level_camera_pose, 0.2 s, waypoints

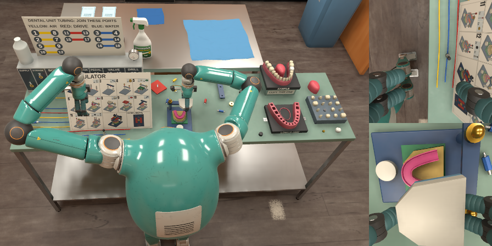R 82 1263 1045, 0 100 -1, -5 1 100, 59, tips 0 -38 139, 12 38 140, -12 38 140. L -362 1078 858, 0 100 0, -4 0 100, 53, tips 0 36 145, 12 -34 147, -12 -35 147. Base. Camera 1387, 5 81 59, 100 -6 0
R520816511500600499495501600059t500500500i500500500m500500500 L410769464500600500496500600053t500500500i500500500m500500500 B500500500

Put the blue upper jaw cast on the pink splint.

R514818509500600500497500600044t500520494i500484496m500484496
